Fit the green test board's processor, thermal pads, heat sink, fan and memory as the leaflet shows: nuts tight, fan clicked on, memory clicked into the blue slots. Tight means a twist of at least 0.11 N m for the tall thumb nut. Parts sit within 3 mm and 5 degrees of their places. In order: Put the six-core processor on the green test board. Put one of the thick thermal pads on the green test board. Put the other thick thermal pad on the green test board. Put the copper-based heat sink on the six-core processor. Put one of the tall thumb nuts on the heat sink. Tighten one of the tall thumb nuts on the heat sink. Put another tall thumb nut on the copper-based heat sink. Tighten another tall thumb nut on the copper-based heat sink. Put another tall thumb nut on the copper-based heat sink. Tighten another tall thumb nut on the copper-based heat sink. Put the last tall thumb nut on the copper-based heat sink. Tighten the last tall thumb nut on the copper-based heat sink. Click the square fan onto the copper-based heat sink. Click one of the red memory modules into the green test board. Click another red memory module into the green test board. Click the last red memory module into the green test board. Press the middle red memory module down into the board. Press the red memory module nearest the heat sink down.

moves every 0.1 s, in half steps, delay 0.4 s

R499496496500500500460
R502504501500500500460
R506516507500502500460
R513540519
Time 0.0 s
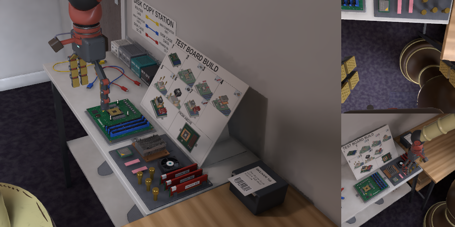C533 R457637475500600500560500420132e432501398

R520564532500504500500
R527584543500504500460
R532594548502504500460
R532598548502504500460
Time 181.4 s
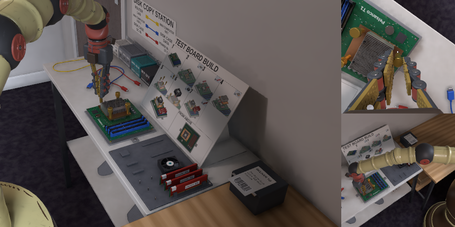C533 R446685565500600500408500539016e434573468

R500498498
R499502496
R499504496
R499506496
R499506496
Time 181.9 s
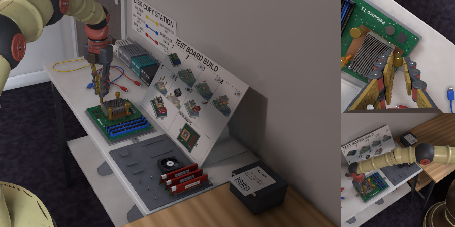C533 R446685565500600500408500539016e434573468

R499506496
R501506496
hold
R501496496
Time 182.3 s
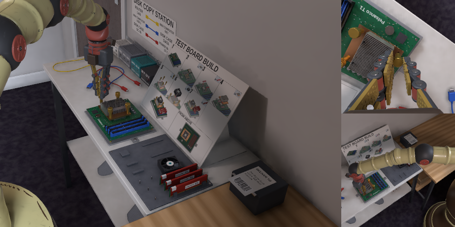C533 R446686565500600500408500539016e434574468

hold
hold
hold
hold
hold
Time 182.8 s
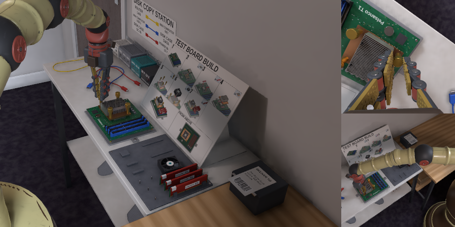C533 R446688565500600500408500539016e434575468

hold
R501494496500550500500
R501494496500600500500
R503496495500628500500
R503496495500628500500
R503496495500630500500
R503496495500630500500
R501496496500630500500
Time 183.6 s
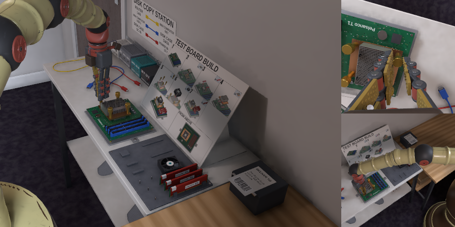C533 R446688565500600500433500574016e434575468

R501496496500630500500
R501496494500630500500
R501496494500630500500
R501496496500630500500
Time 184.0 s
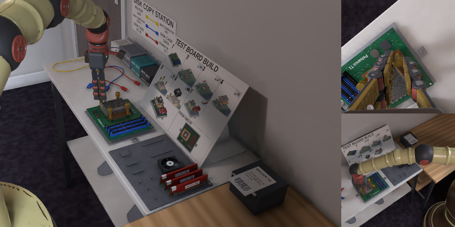C533 R446688565500600501515499599016e434574468

R501496496500630500500
R501496496500630500500
R501496496500630500500
R499496496500630500500
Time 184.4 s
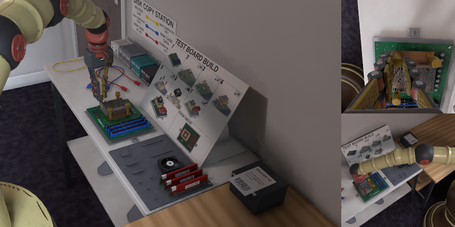C533 R446688564500600501587500549016e434574468

R499496496500630500500
R499496496500630500500
R501496498500630500500
R501496498500630500500
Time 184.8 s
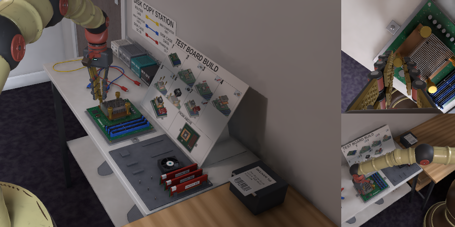C533 R446688564500600501593500463016e434574468

R501496498500630500500
R501496498500628500500
R501496498500628500500
R501496498500630500500
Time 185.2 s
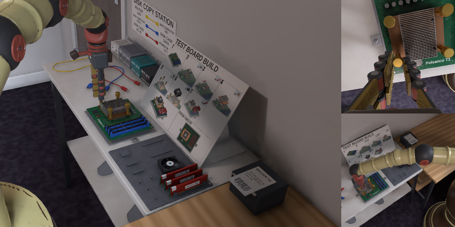C533 R445688564500600500529500404016e434574468

R501496498500622500510
R501496498500580500507
R501496496500534500500
hold
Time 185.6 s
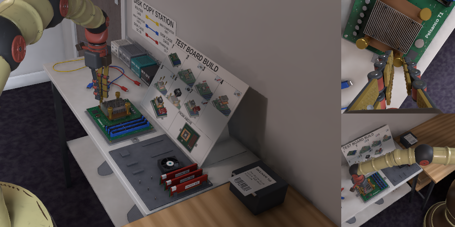C533 R445688565500600500444500417016e434574468

hold
hold
R499494496500492500500
R499494496502450500500
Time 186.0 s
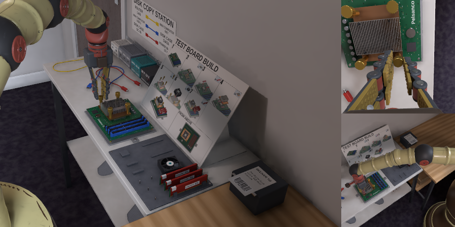C533 R446688565500600500412500452020e434575468

R501494496502404500500
R501496494502376500500
R501496496500370500500
R499496496500370500500
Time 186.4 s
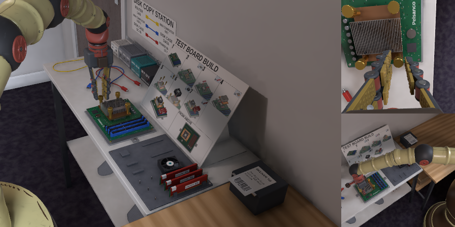C533 R446688565500600500414500449023e434575468

R500496498500370500500
R499496496500370500500
R499496496500370500500
R499494496500370500500
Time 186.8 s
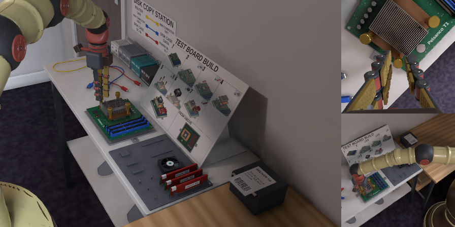C533 R446688565500600501481501402023e434574468

R499494496500370500500
R501494496500370500500
R501496496500372500500
R499496496502372500500
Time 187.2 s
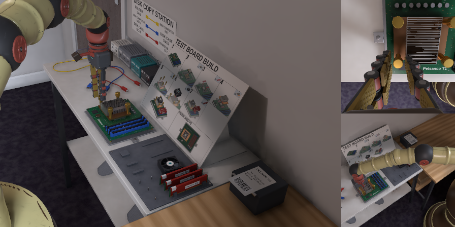C533 R446688565500600500565500424023e434575468

R499496496502370500500
R499496496500370500500
R499496496500370500500
R499496496500370500500
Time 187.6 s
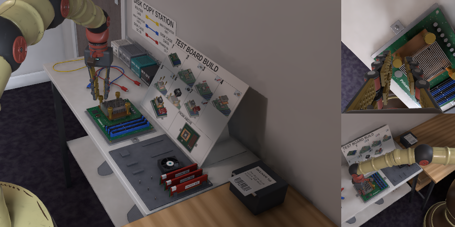C533 R446688565500600500600500503023e434575469

R499494496500370500500
R499494496500370500500
R499496496502370500477
R499496496502370500500
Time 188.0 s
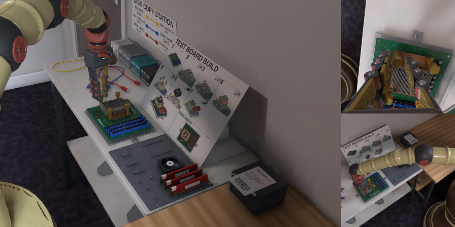C533 R446688565500600500560500580023e434575469

R499496496500380500500
R499494496500420500500
hold
hold
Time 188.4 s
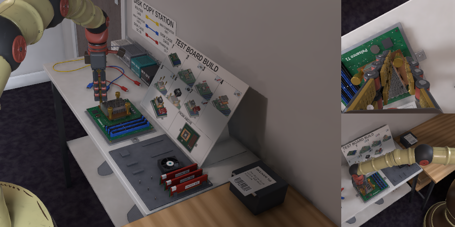C533 R446688565501600500475500597023e434574468

R501496494500500500500
hold
hold
hold
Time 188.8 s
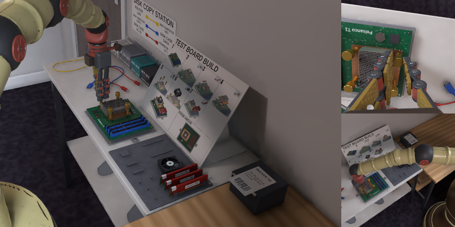C533 R446688565501600501434500575016e434574468

R499496496500550500500
R499496496500600500500
R499496496500628500500
R499496496500628500500
R499496496500628500500
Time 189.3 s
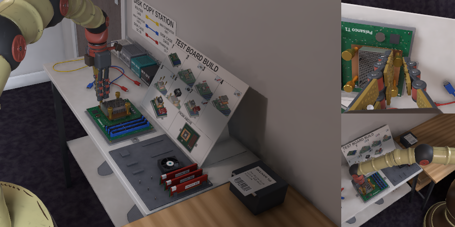C533 R446688565501600501435500576016e434574468

R499496496500628500500
R500496498500628500500
R500496498500628500500
R500496498500628500500
